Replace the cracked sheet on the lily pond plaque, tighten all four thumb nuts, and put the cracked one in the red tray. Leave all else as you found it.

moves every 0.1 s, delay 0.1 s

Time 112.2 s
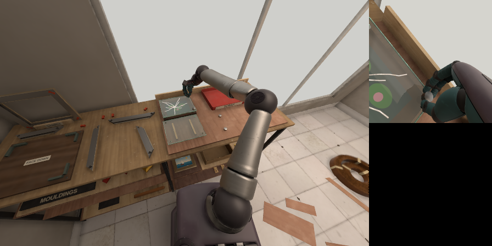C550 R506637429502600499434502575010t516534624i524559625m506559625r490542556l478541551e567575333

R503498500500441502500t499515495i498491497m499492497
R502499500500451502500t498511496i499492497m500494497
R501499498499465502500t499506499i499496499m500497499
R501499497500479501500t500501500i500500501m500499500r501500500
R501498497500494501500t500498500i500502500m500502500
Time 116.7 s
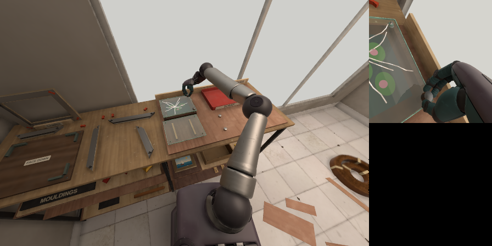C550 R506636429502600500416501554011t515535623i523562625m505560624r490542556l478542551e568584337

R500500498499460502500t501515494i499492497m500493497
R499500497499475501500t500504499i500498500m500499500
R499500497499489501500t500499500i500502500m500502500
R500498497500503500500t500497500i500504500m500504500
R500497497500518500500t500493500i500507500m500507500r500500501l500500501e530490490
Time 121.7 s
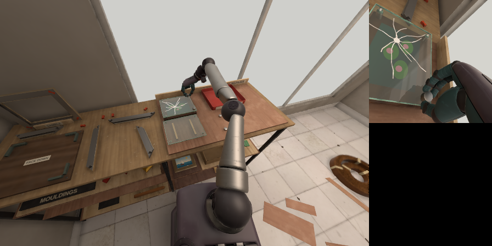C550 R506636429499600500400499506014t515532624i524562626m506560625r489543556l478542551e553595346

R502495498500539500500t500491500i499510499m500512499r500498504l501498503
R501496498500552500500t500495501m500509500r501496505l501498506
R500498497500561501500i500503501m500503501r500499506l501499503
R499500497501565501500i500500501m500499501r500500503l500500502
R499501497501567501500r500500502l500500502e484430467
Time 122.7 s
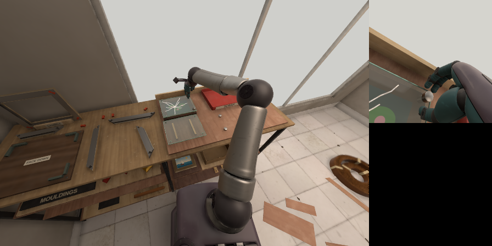C550 R506636429500600498493502600033t515523625i524571626m506571626r490540565l479540558e554560327

R501495501502575499500e427509511
R500495501502577499500e432529521
R499498500501572498500t500507500i500490500m500490500e440543527
R498501498501559498500i500489500m500489500
R498502497500542499500i500494500m500494500
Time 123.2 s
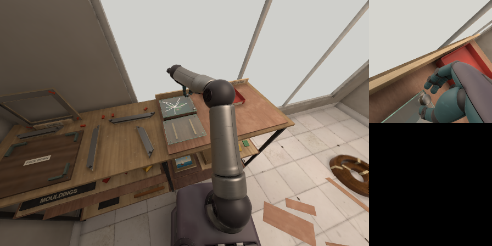C550 R507635430499600500578501563026t515525625i524566626m506566626r490540566l479540559e528562331

R499502496500524499500t500506500i500496500m500497500
Rt500505500
Rt501506498i499495498m500495498
Rt500503499i500499499m500499499
Rt500503499
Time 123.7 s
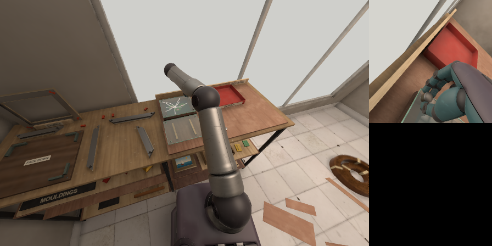C550 R506636429500600501592500539014t515531625i524560625m506560625r490540566l479540559e519572336

Rt500502500
R501499499500497500500t501512497i499494499m500494498r500500499l500500499
R501499499500490500500t502522492i498489496m500489495r500500497l500500497
R501499499500477500500t503526489i497487495m499487494
R502499499500458500500t502522492i498490496m499490496r500500497
R502498499500442500500t501518493i498492497m499492496r500500497l501501498e546460476
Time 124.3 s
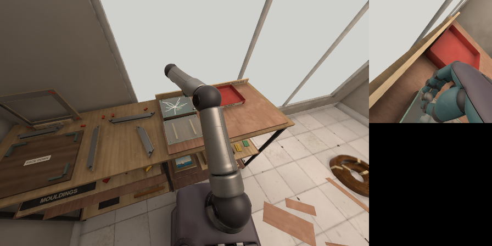C550 R506637429500600500589500546010t516534624i524559625m506559624r490540563l479540557e521569334

R502498498500431500500t501517494m500493497l501501498
R502498498501427500500t500515495i499494498m500495498r500500497l501501498
R502498498501427501500t500514495l500500498
R502499498501428501500t499513495r500501497l500500498e578510499
R502499499501430501500t499512496m501495498l500500498
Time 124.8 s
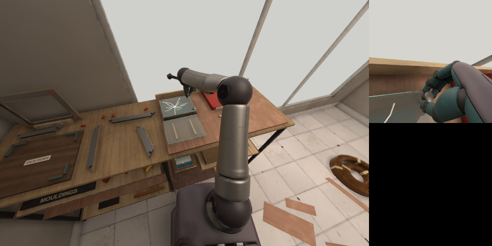C550 R506637429500600499525501597010t517533624i524559625m505558624r490540560l479541554e540557327

R502498499502432501500t499515495i498491497m501493497r500501498l500501498
R502497500502433501500t500521492i498488496m500490495r500501498e568564523
R503497500501433502500t500522491m499489495
R503497500501434502500r499501499
R503497500501434502500t499515495i498493497m500493497r499501499
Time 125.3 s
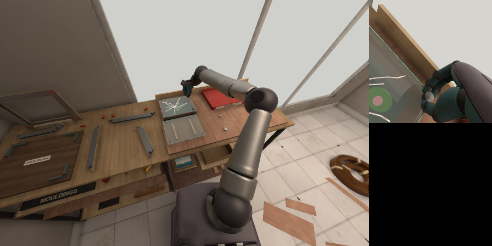C550 R506637429502600499440502580010t516534624i524559625m506559624r490542556l478542551e567573332

R503497500501437502500
R502498500500447502500
R502499499500459502500t499510497i499495498m500495498
R501499498500474501500t500503499i500498499m500498499
R501497497500488500500t500499500i500501500m500501500
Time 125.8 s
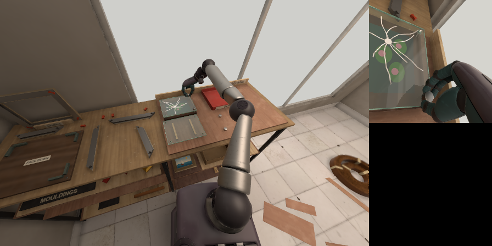C550 R507637429500600500401500516011t516534624i524560625m506559625r490543556l478542551e559594344

R501496497500503500500t500497500i500503500m500503500
R501495497499517500500t500495500i500505500m500505500r500500501
R501495498500534500500t499489500i500510500m500511500r500499502l500500503e544477482
R500496498500548500500t499492500m500511499r500498506l500499503e548466473
R500498497500558500500i499505500m500506500r500499504l501498506
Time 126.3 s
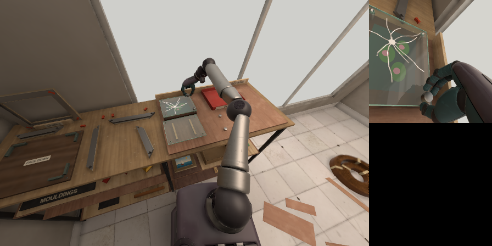C550 R507635429500600500402500520023t516528624i524566625m506566625r490542557l478542552e560592343

R499499497500564501500m501501500r501498504l501499503
R499500497501567501500r500500505l500500503
R499501497501567501500l500500502
R500500498501567501500m500499500e444436474
R501499499501568501500
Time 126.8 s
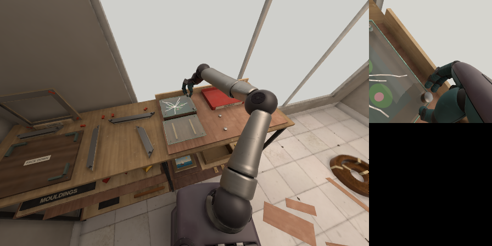C550 R506635429501600499447501585034t515522624i523571625m507572625r490540565l478540558e565570331

R501497500502569501500r500500501l501499501
R501495500502572500500e423484497
R501495501502574499500e427504508
R501495501502576499500e431523519
R500498500501575499500t500505500i500495500m500495500e436539526
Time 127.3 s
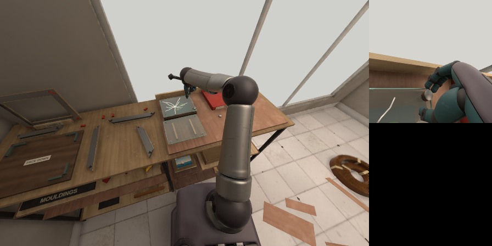C550 R506636429499600499534502594033t515522624i523571625m506571625r490540566l479539559e539557327

R498500499501563499500t500511500i500489500m500489500
R497502497500548499500
R498502496500529499500t501506499i500498499m500497499r500500499
R499502497499515499500t502513496i499496498m499496497r500500497l500500498
Rt503522491i498491496m499491495
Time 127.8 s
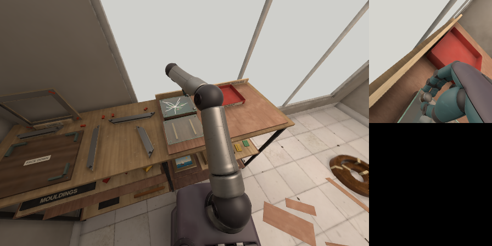C550 R506636429499600501590501543015t515531624i524562625m506561625r490540566l479539559e521570335

Rt502522491i498489496r500500497l501500497
Rt502521492i498487496m500490496r500500497
Rl501501498
R501499499500499500500r500500497l500500498
R501499499500492500500l500500498
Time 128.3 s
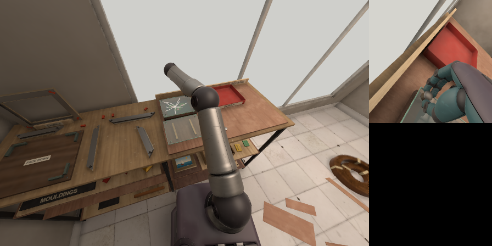C550 R506636429500600500592500538011t515535623i523562624m506560623r490540562l479539556e519572336

R501499499500482500500r500501497l500500498
R501499498500467500500
R502500498500453500500r500501498l500501498e537462479
R502500498501444501500
R501500498501439501500r500501498
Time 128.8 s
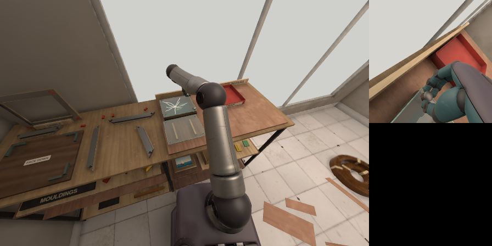C550 R506636429500600500579500562011t515534623i523561624m506560623r490541558l479540553e524565332

R501500498501437500500e558481484
R501500498500436500500l500501499
R500500498500435500500t501521492r499501499
R501500498501435501500
R500500498501436501500e574542514
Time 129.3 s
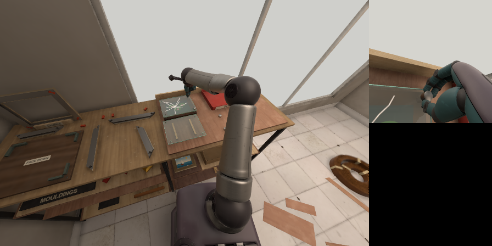C550 R506636429500600499509501600011t515535623i523562625m506560624r490542556l478541551e546558327

R501500498501438501500
R501499499501446502500
R502499499501458502500
R501497499501473502500
R501494498
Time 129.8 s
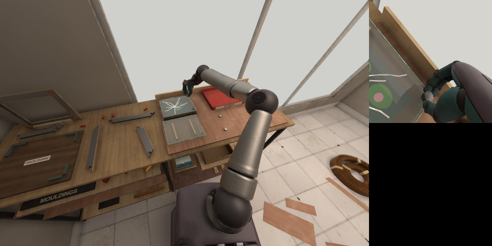C550 R506636429501600500438500578011t513535623i523561624m506561624r490542556l478541551e568574332

R500491498t505520492m499488495r500501500
R500487498
R500486499
R501486500
R501490499
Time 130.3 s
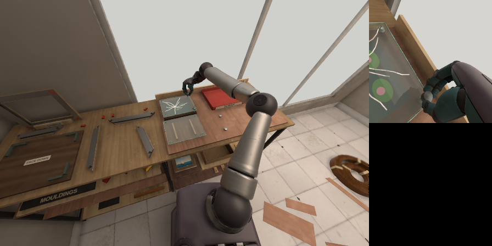C550 R506633429500600501428499570011t514535623i523561625m505559624r490543556l478541551e569577333

hold
hold
hold
hold
R506492496
R514487492500501500500
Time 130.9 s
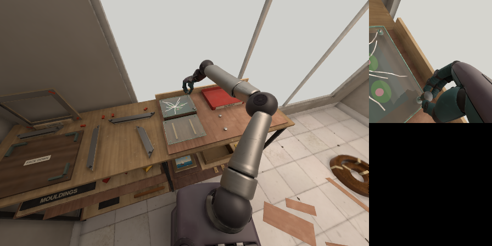C550 R507631429500600501428499570011t514534623i523561625m505559624r490543556l478541551e569576333

R533487482500502500500e525489480
R551491471500504500500e539486468
R565496463500505500500e549485458
R571498459499505500500
R573499458499505500500
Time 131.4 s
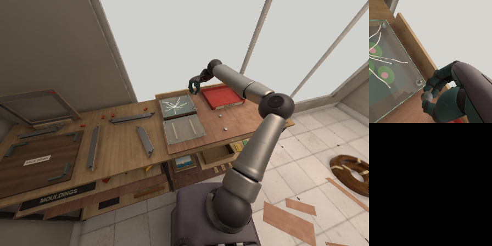C550 R519627422500600501431499572011t515534623i523561625m505559624r490543556l478541551e579571324

R573500458499505500500
R573500458500505500500
R573500458500505500500e538497446
R573501458500505500500t502521492m501490495
R572506459499505500500
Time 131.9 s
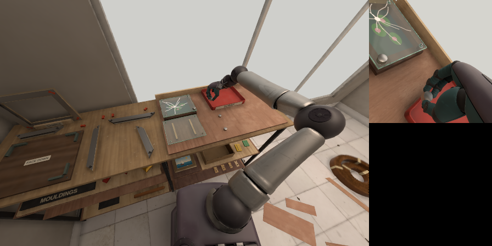C550 R547628407500600501436499577011t515534623i523561625m505559624r490543556l478541551e595567304

R564520463499504500500
R553535469499503500500
R535545479500502500500
R519547488
R507538494e510517500
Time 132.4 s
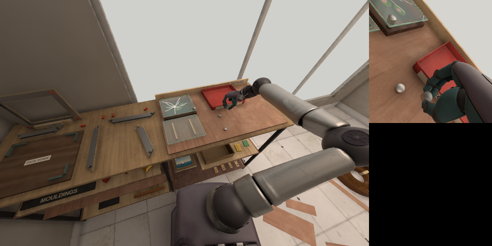C550 R570636394499600500440499580011t514534623i523561625m507560624r490543556l478541551e606571288

R502528497t501516495i499491497m499492497e507513502
R500517498t500506498i500497499m500497499e504509502
Rt500499500i500501500m500501500e502505502
Rt500497500i500504500m500503500
Rt500495500i499505500m500505500
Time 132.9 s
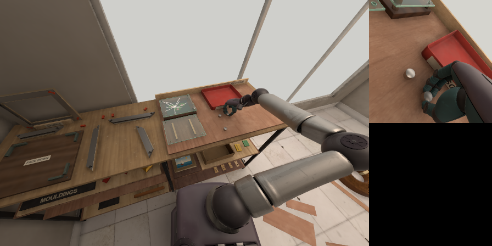C550 R572647393499600500440499580013t514533623i524562625m507560624r490543556l478541551e609575288

Rt501490500i500509500m500509500r500498503l500499504
Rt501488501m500508501r500499503l500499503
Rt501488501i500507501r500498506l501498506
Rt501491502i500505501l501500503
R500499499t501492502l500500503
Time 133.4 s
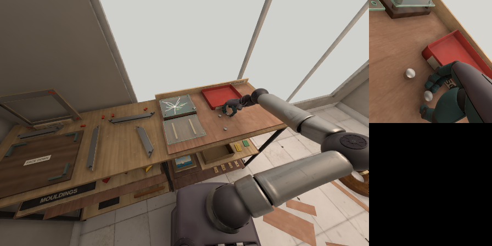C550 R572647393500600500440499580032t515524623i524571625m507570625r490542560l478540555e609575288

R500494499t500497501r500499504l501499503
R500487499t501511498i500494499m499495499r500500502l501499502
R499471499t501524494i499488498m499490497r500500499l501500499
R496457499500503500500t502530491i499485497m499487496r500500497
R484451500500517500500t499492502i500502501m500505502r500500502l500500501
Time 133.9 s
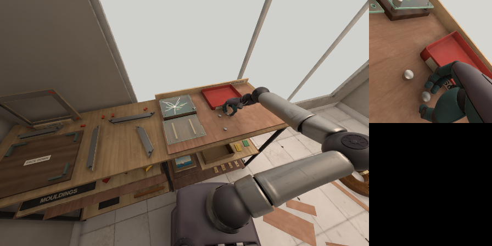C550 R572644393500600500440500580022t516530623i523568625m506566624r490540564l479539558e608574288

R469454501499532500500m501509503r500500502l500500502
R456467501499546500500
R449479502500553500500r500500501e396414502
R450489502501554500500t500498500m500501500e386428507
R453492502502552500500e392447510
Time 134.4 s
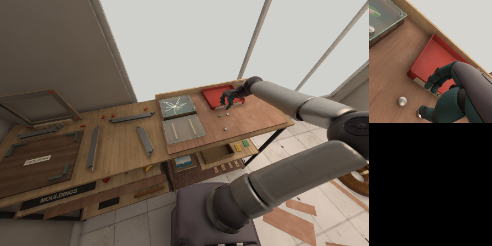C550 R561629394500600498476502597032t515523625i523570626m507570625r490540565l479539559e588550286

R455493502502550500500e407466512
R454493502502551500500e425482517
R453494503502554500500e441495525
R449495503502558499500e452506536
R445496504502562499500
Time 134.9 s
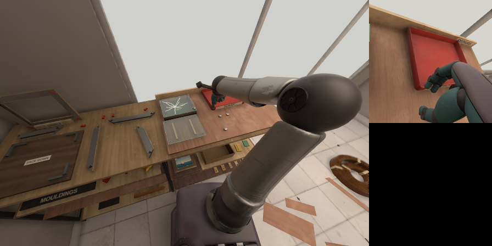C550 R544628394499600498542502591032t515523624i523570626m506571625r490540566l479539559e554536292

R441497504501564499500
R439498503500566499500
R446503501500558499500
R458510499499544499500
R474512498499528499500
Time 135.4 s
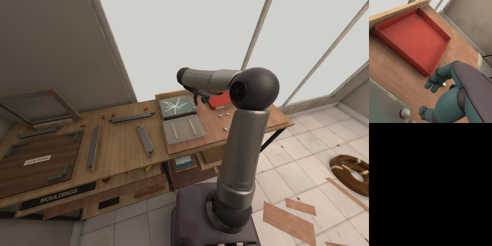C550 R523627397499600501595501532032t515523624i523570626m506571625r490540566l479539559e537544311

R487509498499515500500
hold
hold
hold
hold
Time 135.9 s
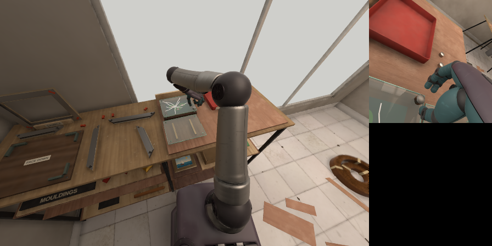C550 R516630396500600500600500507032t515523624i523570626m506571625r490540566l479539559e531550319

hold
R501501500
R501505500
R501510500t500502500i500499500m500499500e503505506
R501515500t500501500
R502517500
